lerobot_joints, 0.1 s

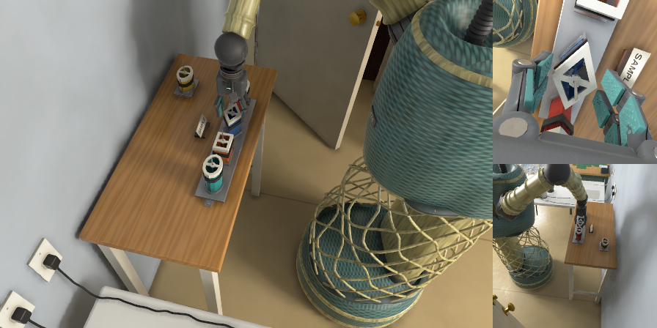R joints 138 25 32 126 -64 -44 -11, 582 -125 946, 0 -1 -100, 98 -21 0, 64. Torso joints 630. Base. Camera 539 725 1811, 0 -60 -80, -100 -1 1
{"j1.pos": 137.9, "j2.pos": 25.4, "j3.pos": 31.8, "j4.pos": 126.0, "j5.pos": -64.1, "j6.pos": -44.3, "j7.pos": -11.2, "grip.pos": 57, "t1.pos": 629.9, "forward.pos": 0.0, "left.pos": 0.0, "turn_left.pos": 0.0}

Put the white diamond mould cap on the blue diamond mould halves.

{"j1.pos": 140.2, "j2.pos": 26.3, "j3.pos": 32.8, "j4.pos": 126.4, "j5.pos": -61.8, "j6.pos": -46.4, "j7.pos": -12.6, "grip.pos": 57, "t1.pos": 630.1, "forward.pos": 0.1, "left.pos": 0.0, "turn_left.pos": 0.0}
